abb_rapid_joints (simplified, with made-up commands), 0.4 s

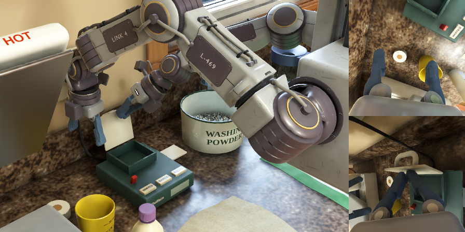R joints 97 -15 51 48 20 -6 -7, 553 134 163, 51 52 -68, 16 -84 -52, 0. L joints 126 4 -9 76 -9 -45 -82, 507 277 187, 9 -3 -100, -98 -17 -8, 72. Torso joints 731. Base. Camera -317 814 784, 62 -61 -50, -70 -72 1
T_ROB_R: MoveAbsJ [96.9,-15.3,51.2,47.6,19.6,-6.3,-7.0], v10, fine, tool0;
T_ROB_R: g_MoveTo 0.0;
T_ROB_L: MoveAbsJ [126.5,4.5,-8.5,75.8,-9.3,-45.4,-81.8], v10, fine, tool0;
T_ROB_L: g_MoveTo 72.0;
Set_torso [731.5];
Set_base [0.0,0.0,0.0];

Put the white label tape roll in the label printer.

T_ROB_R: MoveAbsJ [107.9,3.2,55.9,82.9,23.0,5.8,-4.6], v400, fine, tool0;
T_ROB_R: g_MoveTo 0.8;
T_ROB_L: MoveAbsJ [116.7,11.3,-10.2,67.8,-10.5,-44.9,-83.6], v150, fine, tool0;
Set_base [0.0,-0.1,0.0];
